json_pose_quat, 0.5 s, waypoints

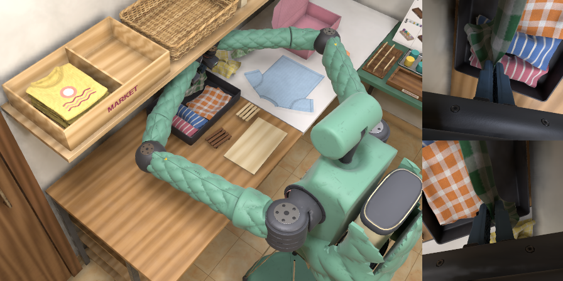R 908 -254 1008, 25 2 -97, 96 9 26, 9. L 895 -117 1008, 25 3 -97, -96 -9 -25, 3. Base. Camera -136 878 2474, 39 -46 -80, -73 -68 4
{"right": {"position": [0.908, -0.254, 1.008], "rotation": [0.087, 0.667, 0.734, 0.095], "gripper": 0.009}, "left": {"position": [0.895, -0.117, 1.008], "rotation": [0.097, -0.733, 0.668, -0.083], "gripper": 0.003}, "base": [0.000, 0.000, 0.000]}

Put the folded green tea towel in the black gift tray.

{"right": {"position": [0.935, -0.310, 0.985], "rotation": [0.090, 0.667, 0.733, 0.098], "gripper": 0.005}, "left": {"position": [0.919, -0.173, 0.986], "rotation": [0.098, -0.733, 0.668, -0.085], "gripper": 0.000}}
